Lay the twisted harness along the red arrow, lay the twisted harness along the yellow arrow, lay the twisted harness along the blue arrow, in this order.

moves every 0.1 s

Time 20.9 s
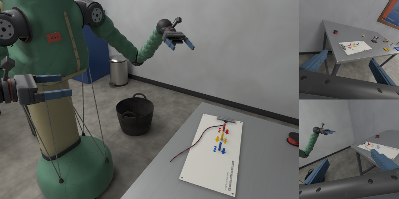C531 R437584404583515554554499416110e318671411 L543595526541529414413486453110e475656661

R499499500500500500460 L499499500
R506502502499500502460
R517507505497501506460
R529512508494502510460
R539517510492502513460 L499498501
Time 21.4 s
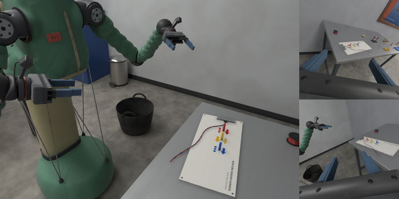C531 R447589407582527551553500415051e320667405 L543595526541529414413486453110e475656661

R544519511492502514460e527478469
R546520511492503515479e535478470
R545520511491503516500e540478472
R545519512491502516500
R545519512491502516500
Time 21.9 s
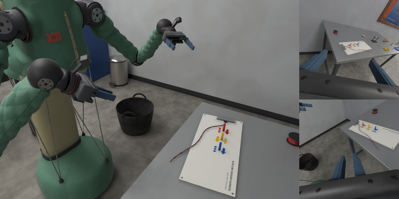C531 R473601413571557541550501413020e339655390 L543595526541530414413486453110e475656661

R544519511491503515500
R544518510491503514500e555484491
R544518511492502514500e558486496
R545518511493502512500e556487500
R544517511495502509500e550489504
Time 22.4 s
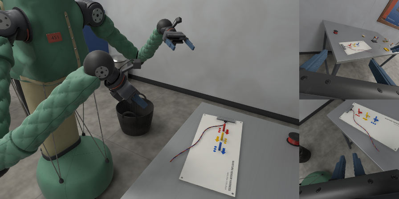C531 R498612419555579529546500411020e368646385 L543595526541530414413486453110e475656661

R545516512496502507500e548492509
R545516512497501505500e545495513 L498498500
R546515513e542498515
R546515513499500500500e538500517
R546515512e537499518
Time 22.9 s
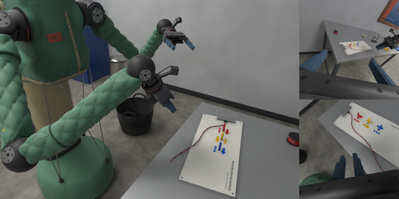C531 R524621426549583525545500411020e391643391 L543595526541530414413486453110e475656661

R546515512e536498519
R547516513e536498520
R546515513e536496521
R547516512e536495522
R545517512e534495522
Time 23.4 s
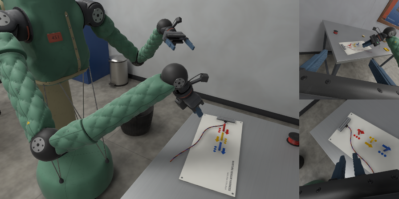C531 R550631433549583525545500411020e410641402 L543595526541529414413486453110e475656661

R539521510
R530526509
R517525505
R506520501
R500512500
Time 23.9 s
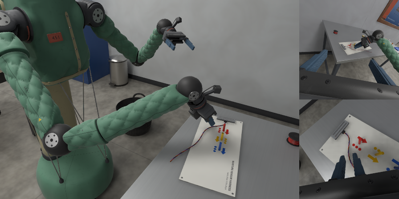C531 R562644436550583525545500411020e417642409 L543595526541529414413486453110e475656661

R498504500
hold
hold
R499498500
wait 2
R498497500
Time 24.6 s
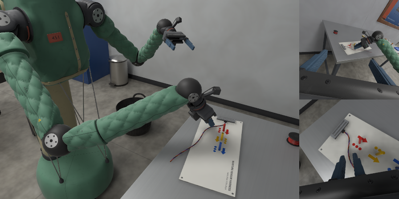C531 R562645436550583525545500411020e417642409 L543595526541529414413486453110e475656661

hold
R498497500
hold
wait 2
R499500499
R499502499
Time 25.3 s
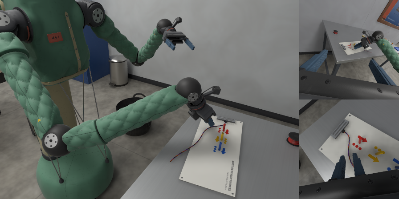C531 R562645436550583525545500411020e416642409 L543595526541529414413486453110e475656661

R498504499
R498504499
R499503500
R499503500
R499503499
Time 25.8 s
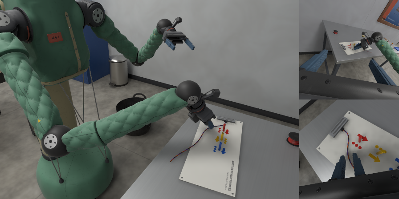C531 R562648436550583525545500411020e416643409 L543595526541529414413486453110e475656661

R499503499e503503506
R499503500
R499503500
R498503500
R498503500
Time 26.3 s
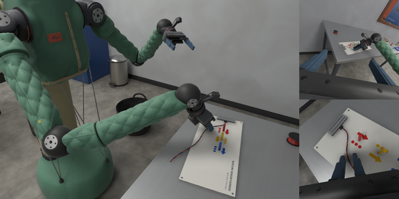C531 R562650436550583525545500411020e415645410 L543595526541529414413486453110e475656661

R499498500
hold
hold
hold
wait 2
R498498500500500500480
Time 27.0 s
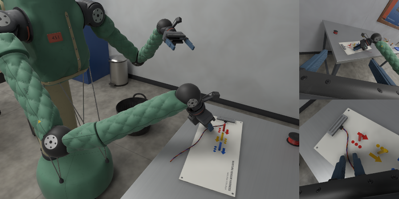C531 R562650436550583525545500411020e415645410 L543595526541529414413486453110e475656661

hold
hold
hold
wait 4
R500498500
R504497501499503500500
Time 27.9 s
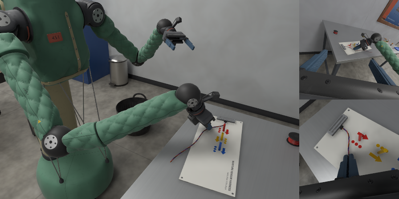C531 R562650436550583525545500411002e415645410 L543595526541529414413486453110e475656661

R509496503498507500500
R515495505495510501500
R519496505493511502500
R523498506490511504500
R524500505487510506500
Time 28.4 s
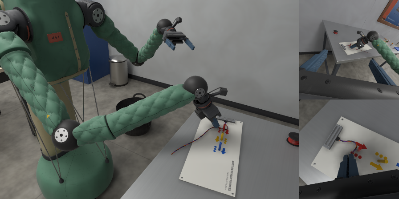C531 R571649438549587507529491405002e425639415 L543595526541529414413486453110e475656661

R522497504485505507500
R516496500485501508500e532467508
R512494497486499509500e529461503
R509491495487500510500e529460506
R505487493488502512500e530455507
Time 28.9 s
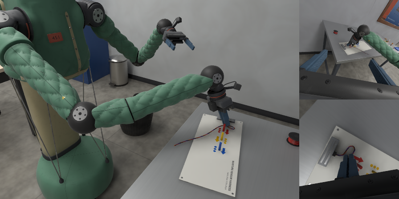C531 R581648438535592480528470409002e441621418 L543595526541529414413486453110e475656661

R503486492489504513500e531455511
R501486491492506513500e529458515
R500488490495507511500e525463516
R500492489498506506500e518476513
R501498488501504501500
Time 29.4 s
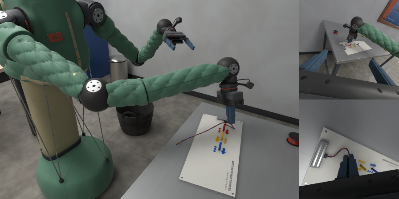C531 R582642433512593465526463411002e452601421 L543595526541529414413486453110e475656661

R503507489505502494500
R504513490508500489500
R503514490511500487500
R503511492513501486500
R502507494515502488500
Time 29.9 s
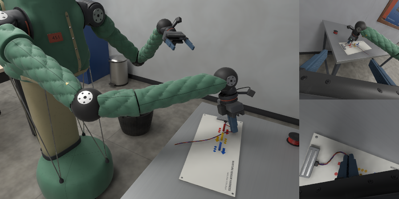C531 R585649427529594481518475405002e445609414 L543595526541529414413486453110e475656661

R500503496515503491500
R498498497515503494500
R495496498514501497500
R490496497510495501500
R486498497506489504500
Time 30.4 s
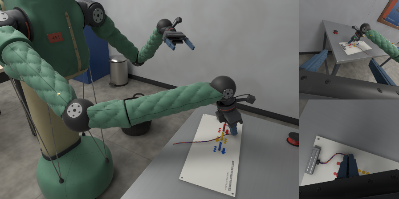C531 R583649426536593505517499401002e439616410 L543595526541529414413486453110e475656661

R484499497502486506500
R484500497498485506500e505496503
R486500498497486505500
R489501499497489504500
R493499498
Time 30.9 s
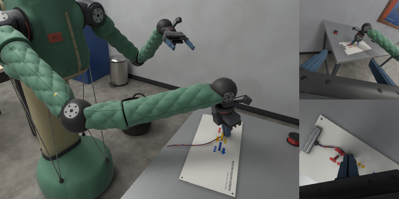C531 R576650424525596511541500409002e437614408 L543595526541529414413486453110e475656661

R497499499499499501500
hold
hold
R498498500500500500512
hold
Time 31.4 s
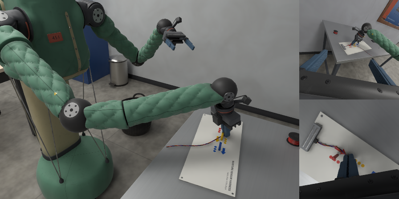C531 R576650424523597511542500409002e438614408 L543595526541529414413486453110e475656661

hold
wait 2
R499498500
R499497500
R498491500
R497482499
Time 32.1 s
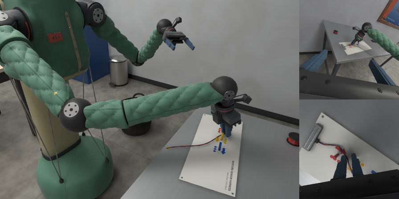C531 R576648424523597511542500409014e438613408 L543595526541529414413486453110e475656661

R496472498
R494466498501501499500
R484471494502503495500
R474483488503505491500
R468494484504507489500
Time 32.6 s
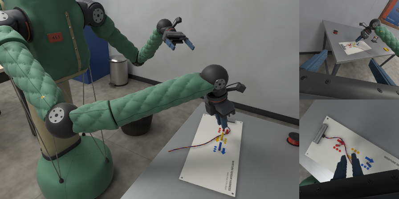C531 R568635420533594512536499407014e430613399 L543595526541529414413486453110e475656661

R467499484504507489500e459531482 L498498499
R467502484504507489500
R468503484504508488500 L500499501
R473508487504506490500
R480514490503504493500
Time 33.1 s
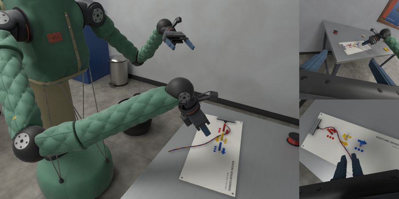C531 R552639412553584513524500403014e405629389 L543595527541529414413486453110e475656662

R489516494
R496513499501501499500
R498508500
hold
hold
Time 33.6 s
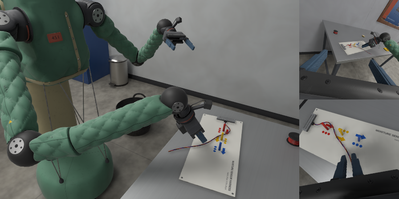C531 R550644411554583513522501402014e400634389 L543595526541529414413486453110e475656661

L498498500
R499498500
hold
R499500499500499500506
R499503499500497500500
R499506499500496500500
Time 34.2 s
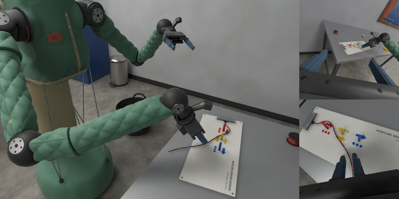C531 R550645411554583514525501403020e400633389 L543595526541529414413486453110e475656661

R499508500500495499500
R499508500500495499500
R499506499500495500500
R499504499500496500500
R499502500
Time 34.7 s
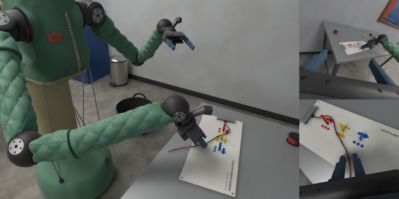C531 R550649411553583519533500406020e399634389 L543595526541529414413486453110e475656661

R498501500500499500500
hold
hold
R499498500500500500480
hold
hold
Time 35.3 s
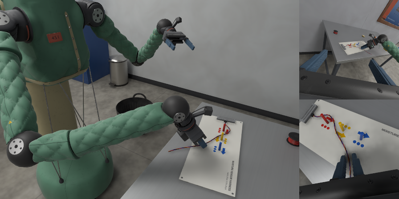C531 R550650411553583519533500406006e399634389 L543595526541529414413486453110e475656661

hold
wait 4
R499497499
R501495497497501501500
R503493495494503503500
R507489492491504506500
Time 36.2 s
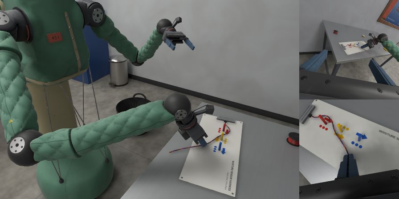C531 R551648410551585514532497405002e401632388 L543595526541529414413486453110e475656662

R510486489488505507500
R514481488487505508500
R517480489487505508500
R520480490489504506500
R520483493493502503500e531481513
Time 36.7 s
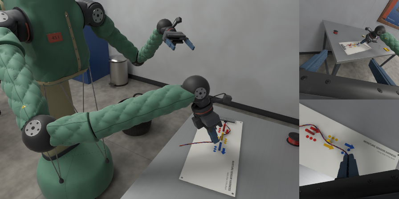C531 R560640404539592491525480405002e416617390 L543595526541529414413486453110e475656661

R521486496495500501500e528486515
R520492499496499500500
R517496502496498499500
R514501504496497499500
R512507506496495499500
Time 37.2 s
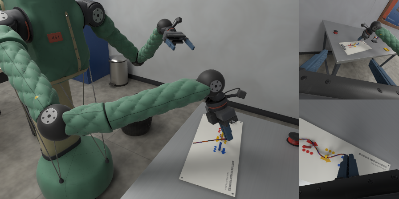C531 R571637403539591484528472408002e427611395 L543595526541529414413486453110e475656661

R509512508496494500500
R506515507498494500500
R504515504502493500500
R501514498507494501500
R499512492511494502500
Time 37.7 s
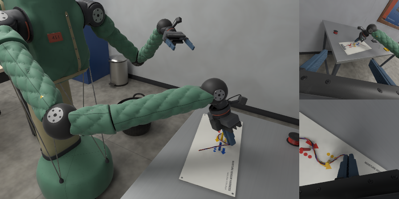C531 R575646406539591490539473412002e428613398 L543595526541529414413486453110e475656661

R497509489513495503500
R496506488514497504500
R497503490512498503500
R497501493508498502500
R498500496504499501500
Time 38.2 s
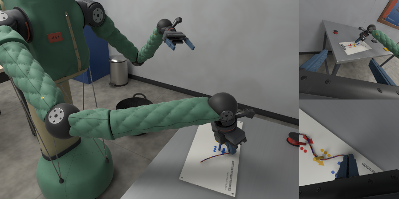C531 R574650400534593513545496411002e430613399 L543595526541529414413486453110e474656662

hold
hold
hold
R498498500500500500512
hold
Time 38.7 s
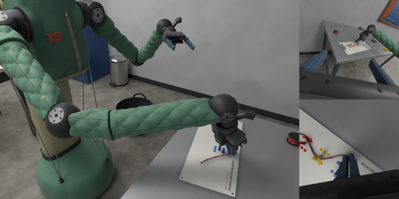C531 R574650400533593514545497411014e430613399 L543595526541529414413486453110e475656661

hold
hold
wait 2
R499497500
R499489499
R498479498
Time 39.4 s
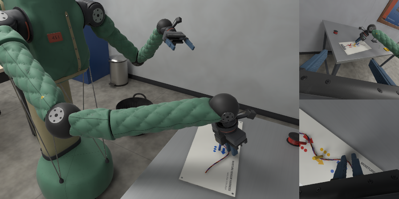C531 R574648400533593514545497411014e430612399 L543595526541529414413486453110e474656661

R497468497
R495459498500500499500e505487498
R487458505501500496500e495497493
R479464513502500493500
R473474520503500490500
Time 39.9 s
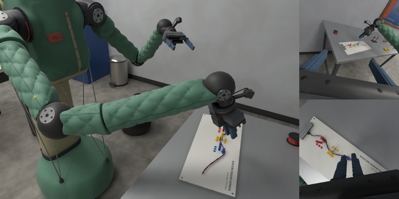C531 R569629402539591515545495411014e425610393 L543595526541529414413486453110e475656661

R469483526503499488500
R468487528503499487500
R471488526503500488500e471528495
R478491520503500491500
R485494514502499494500
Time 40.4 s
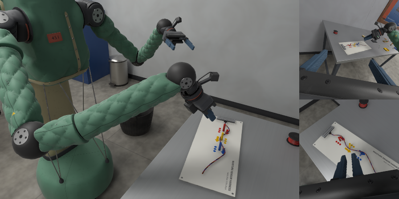C531 R554622415557580519544490411014e407624387 L543595526541529414413486453110e475656662

R491497507
R496498502
R498499500501500500500
hold
hold
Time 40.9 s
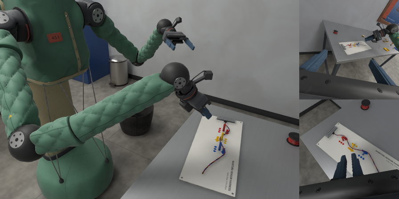C531 R552622417559578520544490411014e404625386 L543595526541529414413486453110e475656661

R499498500
hold
hold
hold
hold
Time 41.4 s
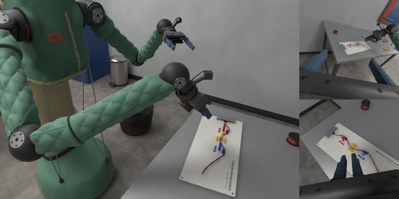C531 R552622417559578520544490411014e404625386 L543595526541529414413486453110e475656661

hold
hold
hold
hold
hold
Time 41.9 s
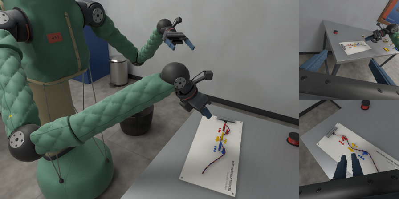C531 R552622417559578520544490411014e404625386 L543595526541529414413486453110e475656661

done
